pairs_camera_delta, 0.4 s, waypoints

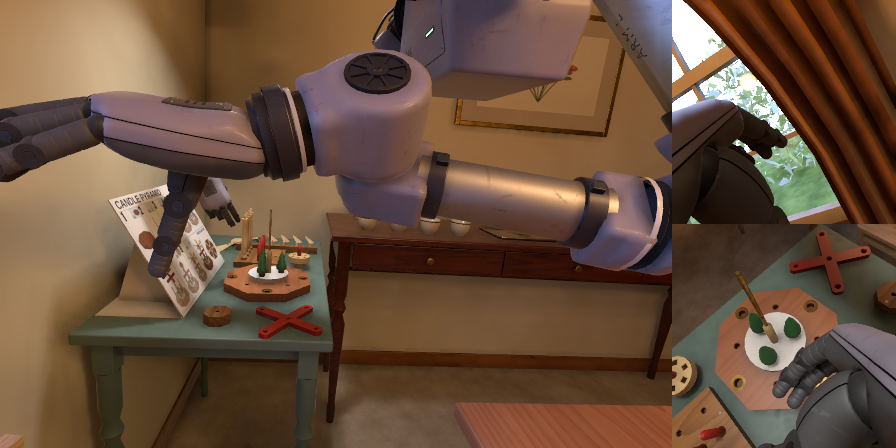R -306 -31 1080, 11 55 83, 45 71 -53, 40, tips 15 19 125, 23 74 126, 5 74 126, -11 40 66, -27 38 59. L -179 -2 265, -67 73 14, 71 57 42, 96, tips 15 12 123, 26 -105 124, 5 -106 125, -16 -106 122, -40 -102 103. Base. Camera 406, 7 -98 -20

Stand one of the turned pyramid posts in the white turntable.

R: position x=-13 y=-12 z=+36 rotation rx=-8.2 ry=+10.7 rz=+12.2 grip=+1 thumb thumb_x=+0 thumb_y=-1 thumb_z=+0 index index_x=+0 index_y=+1 index_z=+0 middle middle_x=+0 middle_y=+0 middle_z=+0 ring ring_x=+0 ring_y=+0 ring_z=+0 little little_x=+0 little_y=+0 little_z=-1 | L: position x=+0 y=+0 z=+0 rotation rx=+0.0 ry=+0.0 rz=+0.0 | base forward=+0 left=+0 turn_left=+0.0
